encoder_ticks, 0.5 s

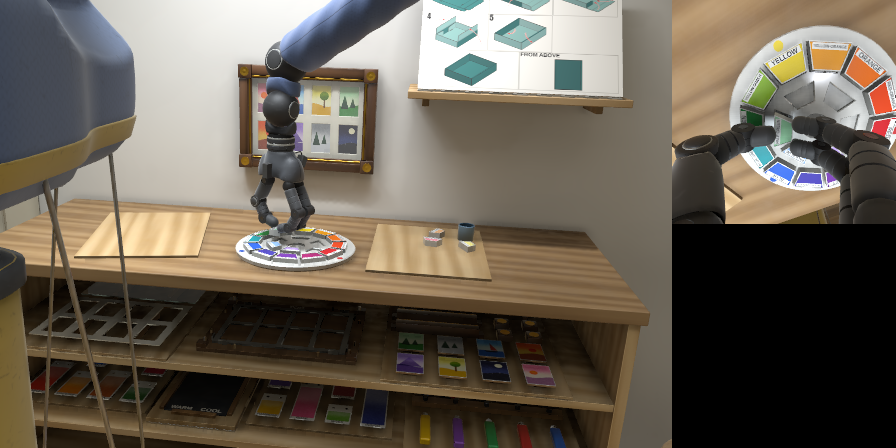R joints 91 45 -123 111 -59 -11 -87, 649 -281 842, 1 0 -100, -51 -86 -1, 16, tips 0 -21 159, 15 18 160, -15 18 160. Torso joints 829. Base. Camera -689 -570 1263, 95 12 -29, 13 -99 3
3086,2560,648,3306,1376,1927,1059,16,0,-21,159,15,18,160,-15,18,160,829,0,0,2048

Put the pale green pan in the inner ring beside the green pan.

3083,2561,648,3304,1379,1926,1056,2,0,-15,156,15,13,158,-15,14,158,829,0,0,2048
